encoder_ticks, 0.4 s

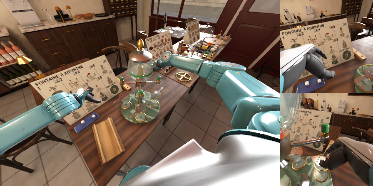R joints 76 53 -77 70 123 -48 -13, 592 -262 150, -19 55 -81, 94 35 2, 13, tips 15 26 124, 15 64 126, 7 44 65. L joints 73 31 -78 111 27 -73 112, 553 36 168, 19 -51 -84, -94 -35 0, 34, tips 15 -15 124, 15 -85 126, 6 -44 74. Torso joints 280. Base. Camera 149 -36 573, 60 -30 -74, -45 -89 0
2917,2652,1174,2840,3444,1500,1903,13,15,26,124,15,64,126,7,44,65,2878,2405,1161,3309,2352,1216,3325,34,15,-15,124,15,-85,126,6,-44,74,280,0,0,2048

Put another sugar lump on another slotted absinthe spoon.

2975,2675,1174,2869,3432,1460,1954,13,15,27,124,15,65,126,6,45,70,2769,2518,1137,3290,2256,1385,3345,20,15,-21,123,15,-74,126,6,-44,74,280,0,0,2048
